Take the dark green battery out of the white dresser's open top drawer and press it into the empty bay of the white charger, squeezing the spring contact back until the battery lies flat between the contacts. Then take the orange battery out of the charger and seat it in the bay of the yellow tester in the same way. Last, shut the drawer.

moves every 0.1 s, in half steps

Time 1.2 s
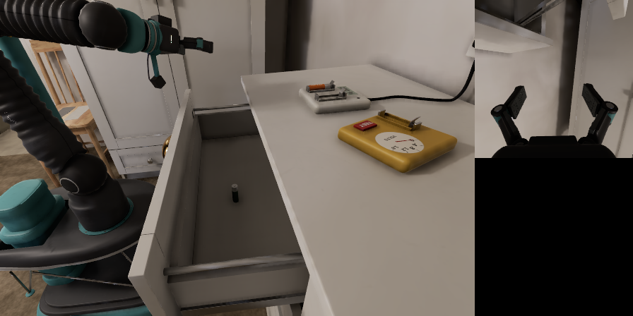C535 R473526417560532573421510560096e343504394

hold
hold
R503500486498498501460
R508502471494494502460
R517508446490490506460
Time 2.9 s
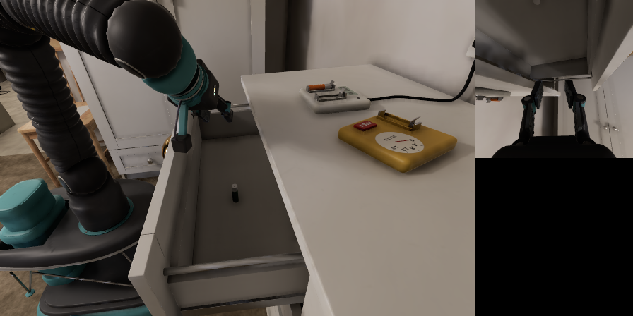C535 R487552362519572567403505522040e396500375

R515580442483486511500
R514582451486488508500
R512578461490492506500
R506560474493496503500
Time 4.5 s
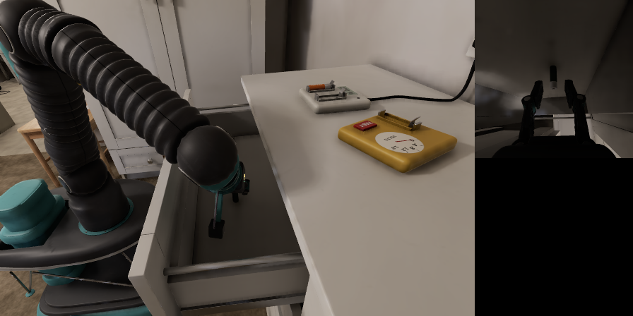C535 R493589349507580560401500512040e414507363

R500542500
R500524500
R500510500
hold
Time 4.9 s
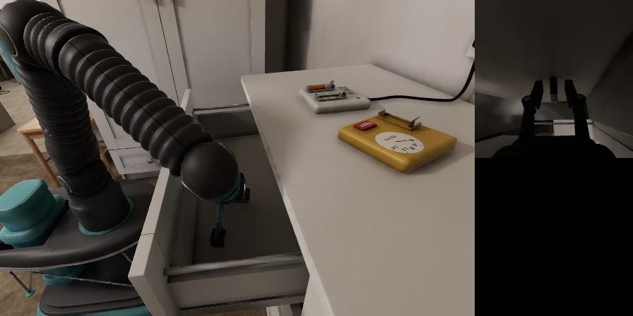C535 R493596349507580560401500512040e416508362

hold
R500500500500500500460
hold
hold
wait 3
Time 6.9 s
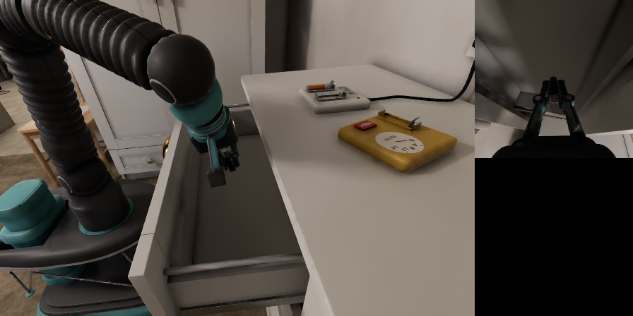C535 R492568348516589542403523488012e402502372

R504446500478480479500
R507446501478480479500
R507446501478480479500
R509446501478482479500
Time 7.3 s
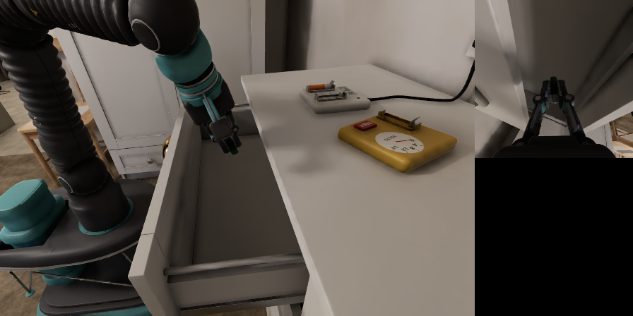C535 R494556348525592530411534470012e396500377

R512446504478482479500
R513448505478480479500
R517450506478480479500
R521450509478480479500
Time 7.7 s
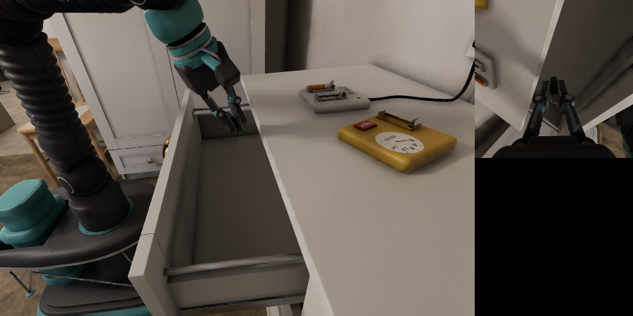C535 R497545349536591519422540451012e391499381

R523452510478480479500
R526452511480480478500
R529456514480480478500
R537464515478480479500
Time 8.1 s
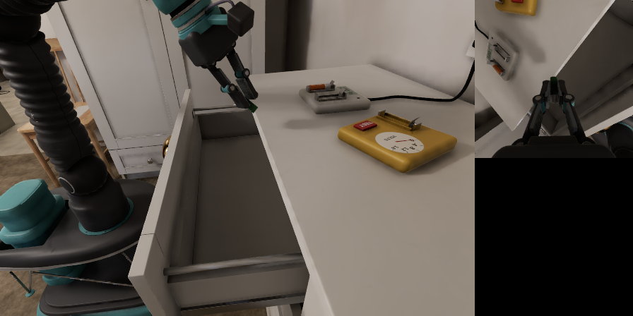C535 R502537351546588512436542436012e388499383

R540468518478482479500
R542472519478482479500
R545478520478480477500
R548484522478480477500
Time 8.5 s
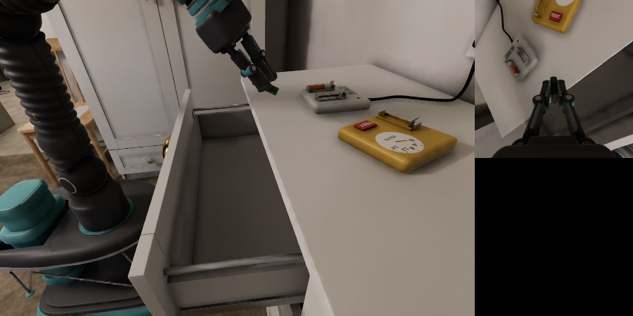C535 R513530356559580505455538420012e388499384

R548490523478480479500
R548496523480480478500
R550500523480480478500
R548502523478480479500
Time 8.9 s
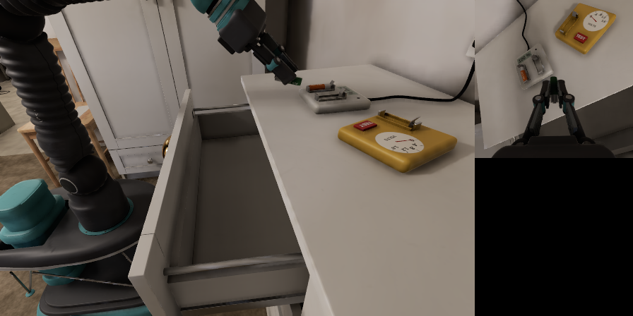C535 R522529360569572503471532410012e389499384

R548506523478480479500
R548508523480480478500
R548510522479482476500
R548512523478480477500
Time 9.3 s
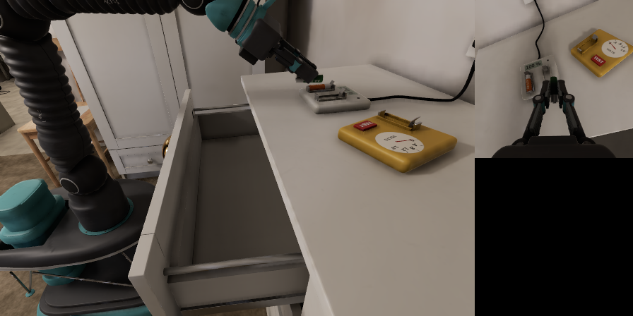C535 R534531366581559503490518402012e392499384

R548512523478480479500
R546512522481480480500
R541508522482482482500
R532506515485488485500
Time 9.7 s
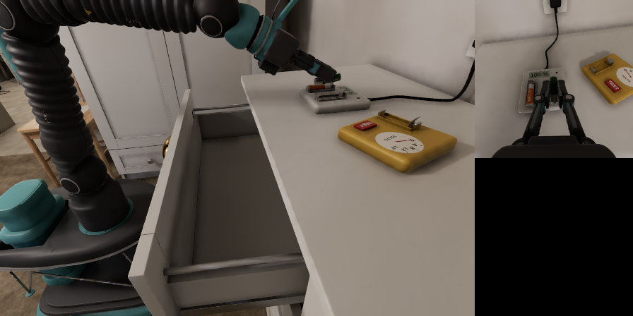C535 R543534370587548507506503400012e397500384

R519504510492492490500
R508502503496496495500
hold
hold
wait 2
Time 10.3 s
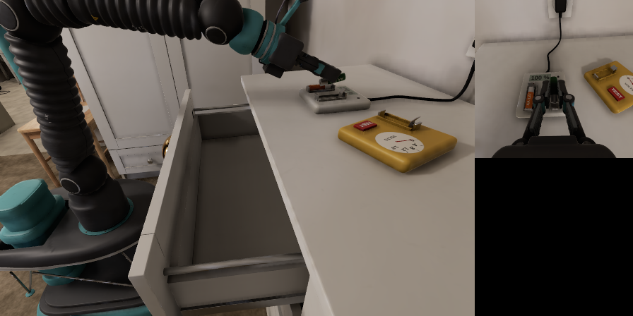C535 R545534371589546507508500400012e399500384

R500504500
R502512499
R504518498
R504518498
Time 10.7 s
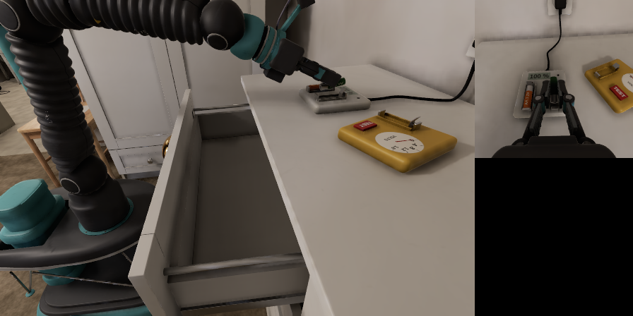C535 R546537371589546507508500400012e399500383

R501518497
R499516498
R500514500499500507500
R501512502499500513500
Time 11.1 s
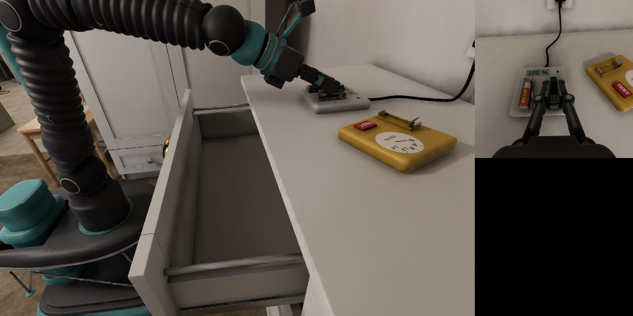C535 R545540371588547507508500400012e400501383

R503512501498500520500
R504514500498500522500
R504516498499502518500
R502518499499500509500
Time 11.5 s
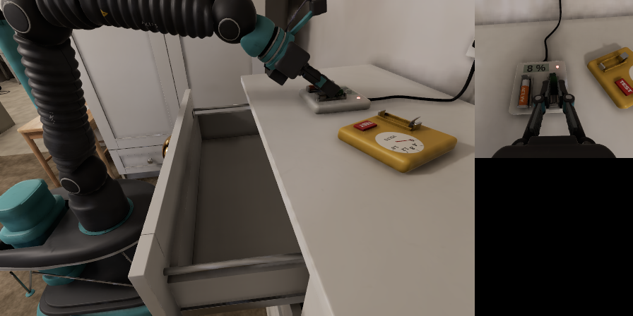C535 R546542371581559506507500400012e404501383

R503520501500500504500
R503522501500500504500
R501520502
hold
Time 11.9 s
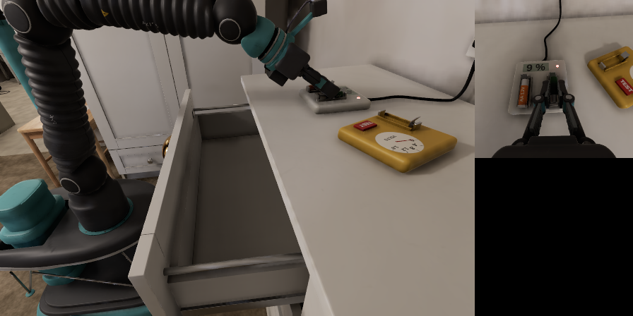C535 R546542371581559506507500400012e404502383

hold
R500510500
R499502498500500504510
R499500498501500502509
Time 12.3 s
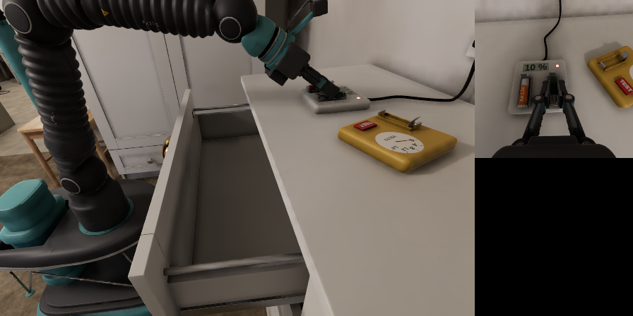C535 R546542371580560506507500400012e404502383

R500500500501500502500
hold
R501498502
R500482500
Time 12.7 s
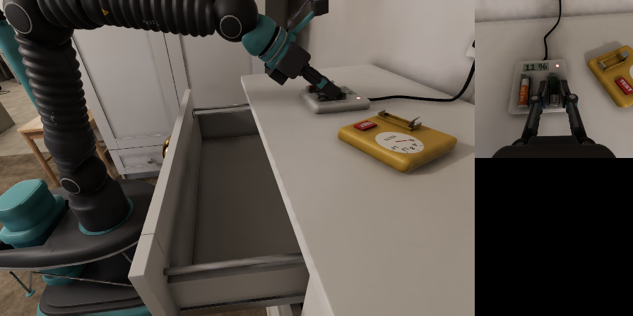C535 R546542371579561506507500400022e404502383

R501468502
R500470511500498504500
R499482524500498511500
R497488546498498520500
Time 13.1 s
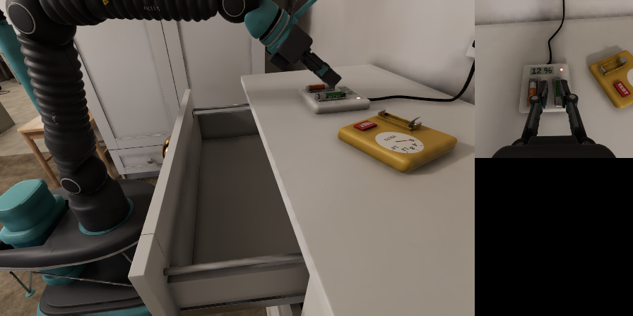C535 R546536374576565507508500400022e405502383

R496492560496498528500
R497494555497500525500
R499498539499500518500
R498498520499500509500
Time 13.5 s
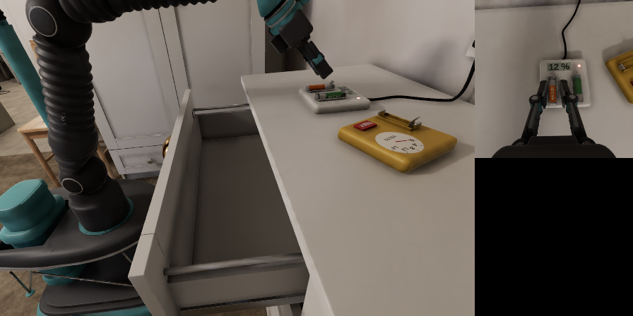C535 R545535385565576505509500400022e412504386

hold
R500500500
hold
hold
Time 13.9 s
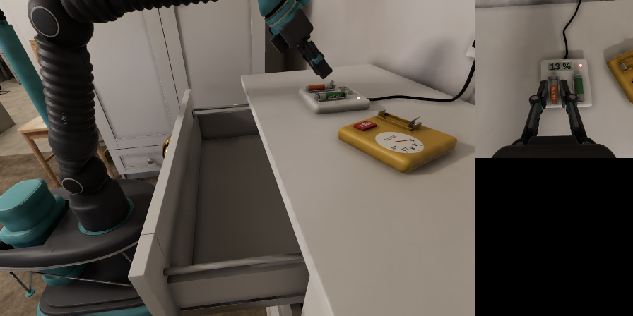C535 R545535385564576505509500400022e412504386

hold
R500512500
R500524500
R500530500
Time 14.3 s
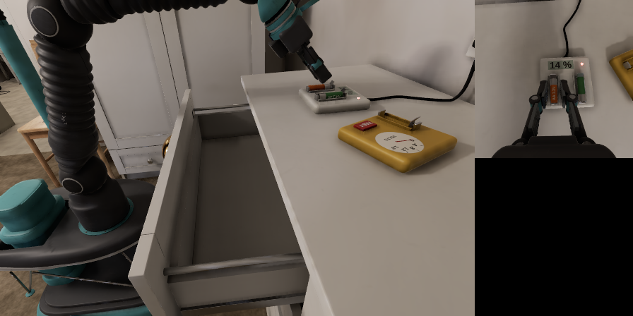C535 R545538385564576505509500400022e412504386

R498526501
R500522500
R500518500
hold
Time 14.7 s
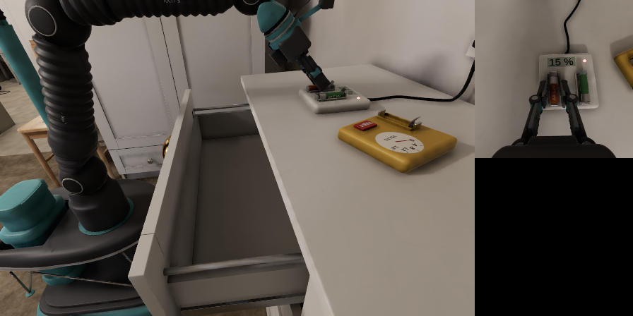C535 R545542385565576506509500400022e411504386

hold
R500508500499500503490
R500508500499500503490
R500508500501500502490
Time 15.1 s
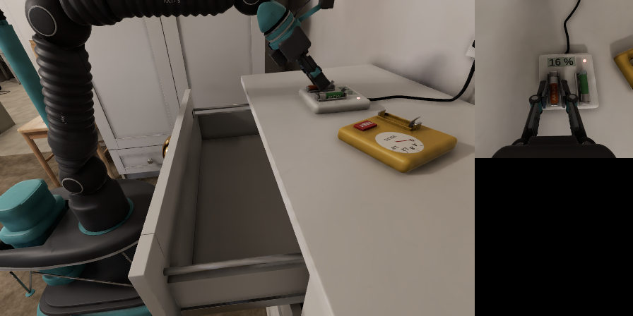C535 R545542385565576505509500400021e411504386

hold
R500510500499500503490
R500508500499500503493
R500508500501500502493
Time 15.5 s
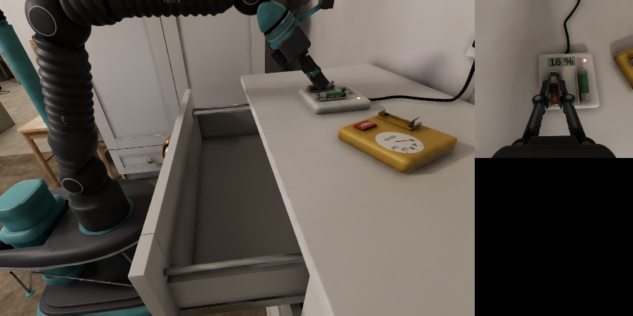C535 R545542385565576505508500400013e411504386

R500508500501500502493
hold
hold
hold
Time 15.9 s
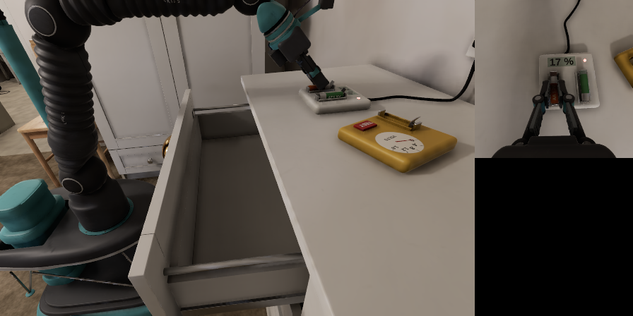C535 R545542385565576506508500400013e411504386

hold
hold
hold
R502506499499500507500
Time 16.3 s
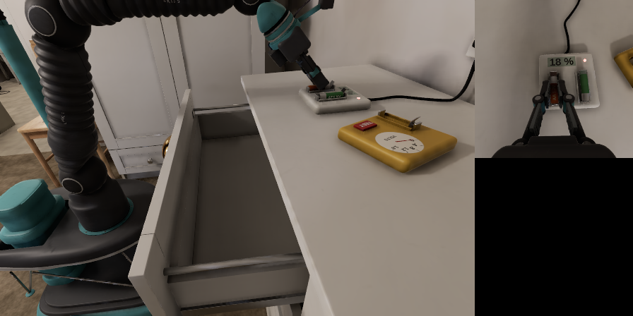C535 R545542385565576506508500400013e411504386

R502502499498500512500
R502498499499500513500
R502494499498500512500
R504492498498500512500
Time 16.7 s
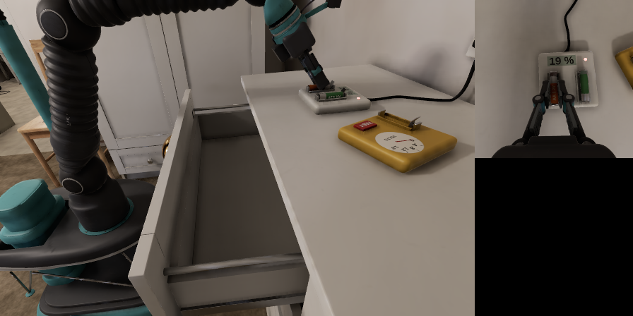C535 R545542385558581505508500400013e416505386

R503492501498500512500
R503494501500500511500
R501496502499500509500
R500496500499500509500
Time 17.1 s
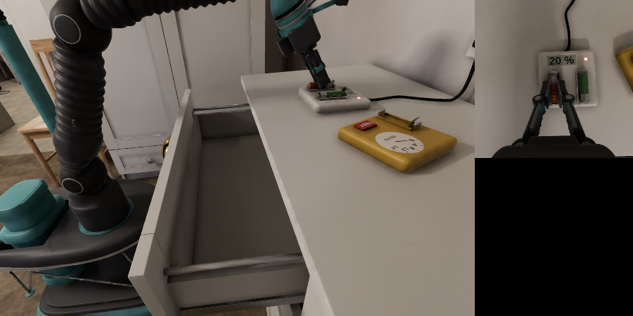C535 R546541385551586504508500400013e421507386

R500494500499500509500
R502492499499500507500
R500492500500500506500
R500490500500500504500
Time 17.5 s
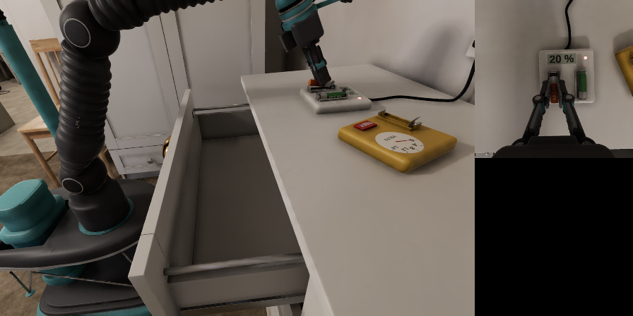C535 R546539385546589504508500400013e425509386

R502484499
R500474500
R500472500501500502500
R500480500
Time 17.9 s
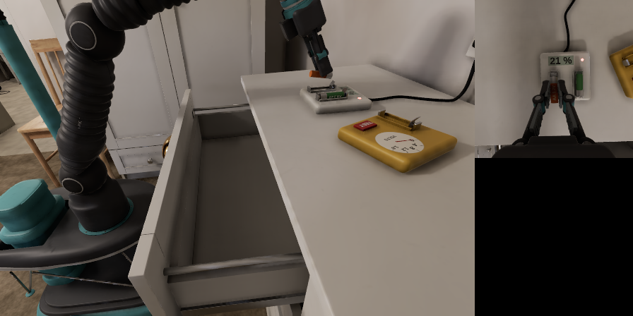C535 R546534385545589504508500400013e427511386

hold
hold
hold
R502498495499504498500
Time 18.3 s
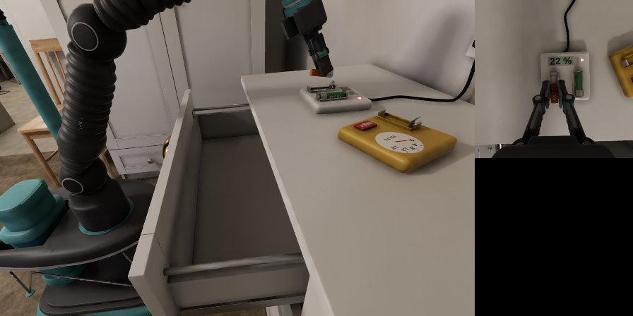C535 R546534385545589504508500400013e428511386

R505494487498510496500
R510490477498518494500
R512488467497526493500
R515490462494532492500
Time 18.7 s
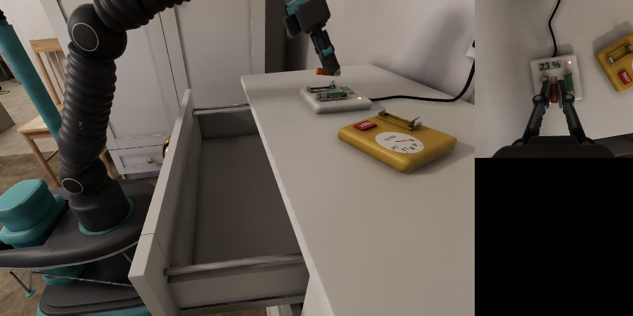C535 R548532379549587495493498400013e428511385

R515490457494534490500
R517492456495534489500
R517492456495534489500
R517496456496534491500
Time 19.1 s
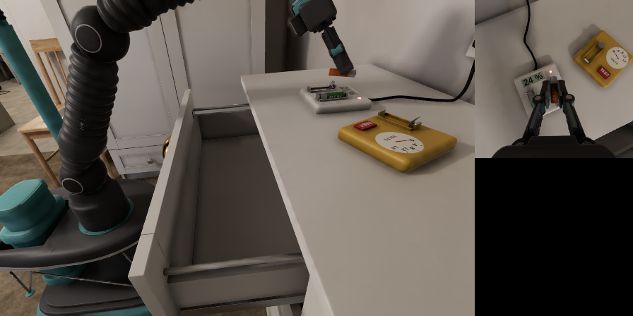C535 R551530371552583481471497404013e430512385

R517496456494534492500
R516498455494534490500
R515498457494534490500
R514500455496534491500
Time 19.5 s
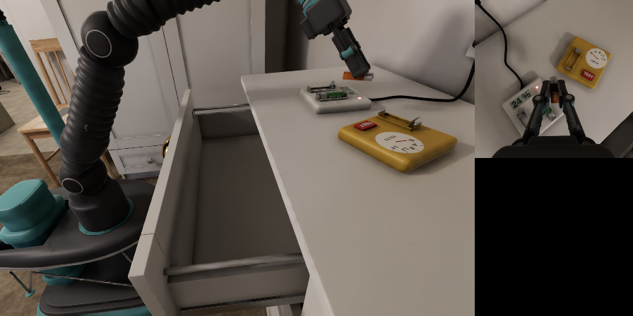C535 R555530360550578464445496416013e434514385

R517502456496534491500
R517500456494534490500
R517502456494534490500
R514504455496534491500
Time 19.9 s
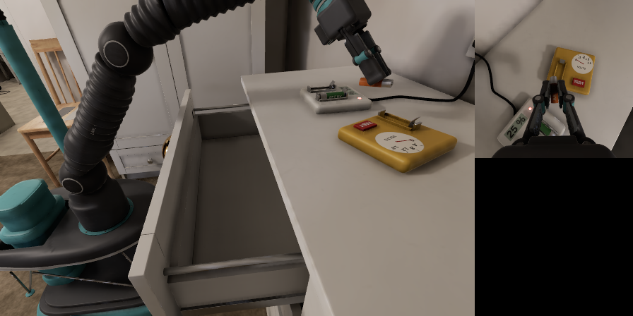C535 R558530351545573449426499433013e441519385

R514508455496534491500
R515508457494532492500
R513508462494530492500
R510506472495524493500
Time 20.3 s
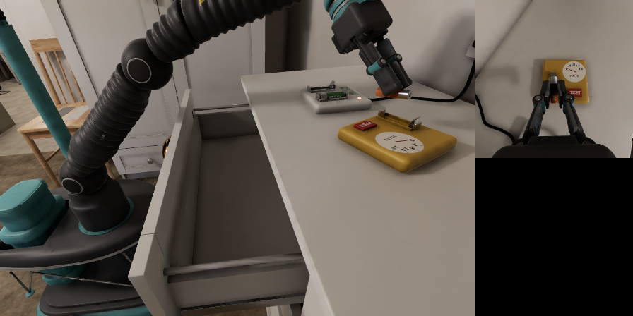C535 R561532342536569438413502451013e450527383

R506504483498516494500
hold
hold
R500500500
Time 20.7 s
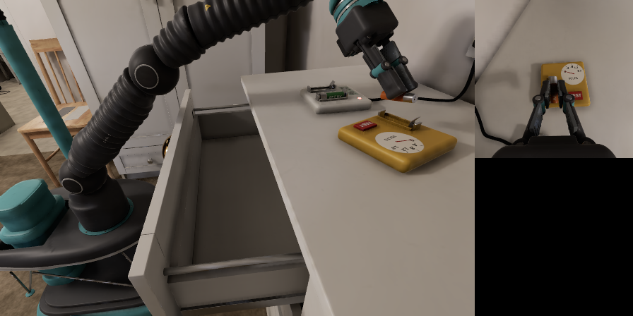C535 R562532341534568435410503456013e453531383

hold
hold
R502504499
R506508498
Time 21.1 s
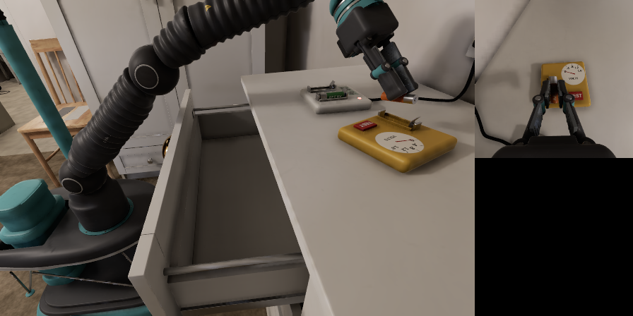C535 R562533341534568436410503456013e453531383

R508514499
R510516498
R508516499
R504518498
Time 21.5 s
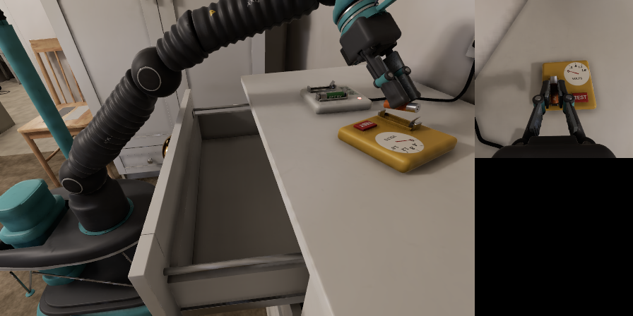C535 R564536340534568436410503456013e454532383

R500516500
R498514501
R499512503501500502500
R501512502503500503500
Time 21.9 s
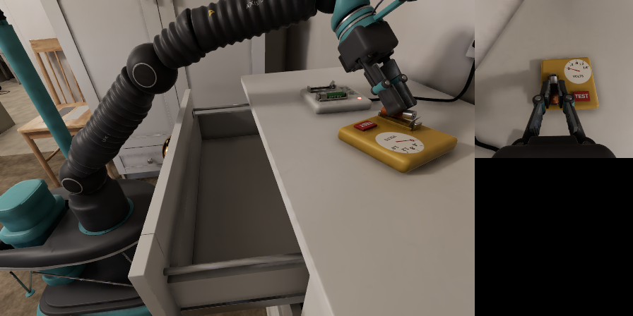C535 R564539340534569436410503456013e452530383

R502512499
R502514499503500503500
R500516500503500501500
R500518500503500501500
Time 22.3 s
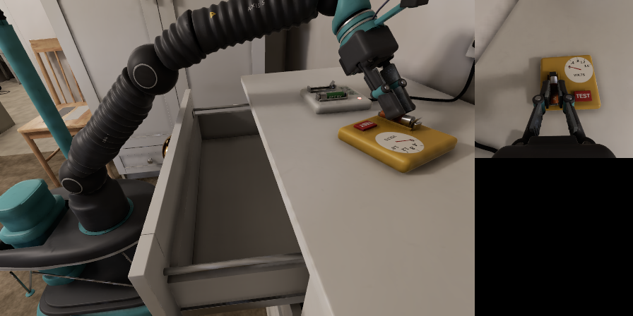C535 R564541340533570437410503456013e453530383

R500518500
R502520499
hold
hold
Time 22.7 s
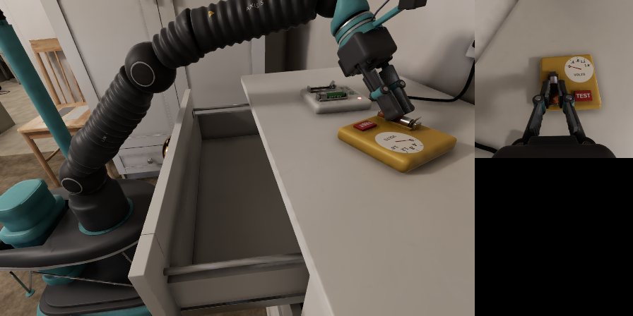C535 R564541340534570437410503456013e452529383

R500508500
R499502498502500504510
R499500498501500502509
hold
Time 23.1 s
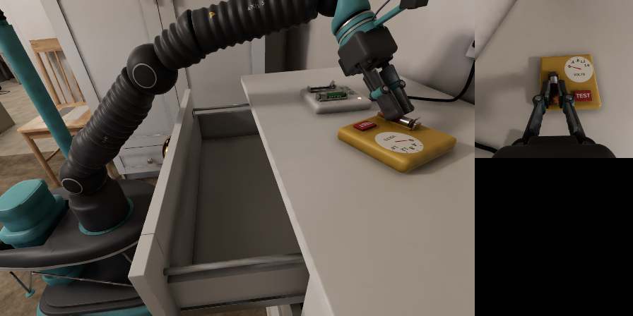C535 R564541340533570437411503455013e453530383

hold
hold
hold
hold
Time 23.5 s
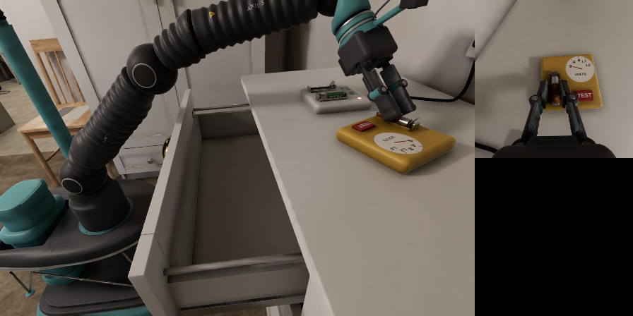C535 R563541340533570437410503456022e452530382

hold
R500482500
R497466499501500497500
R496464500500500496500
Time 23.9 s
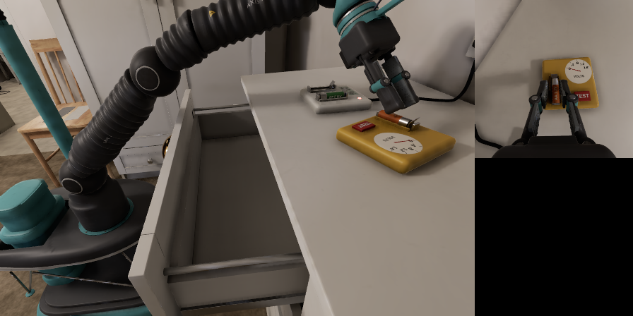C535 R563537340534570438410504456022e454531382

R488468498498496496487
R472464496499488498500
R449454493500482500500
R427456491501476502500
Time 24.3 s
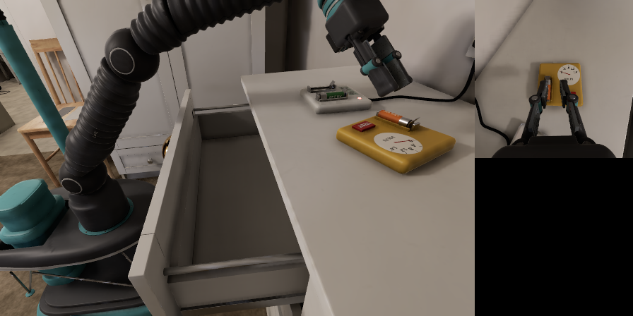C535 R558530339539569440414504449022e444522382

R410468491502472504500
R400478489502468504500
R399490490502468506500
R396496489503468507500
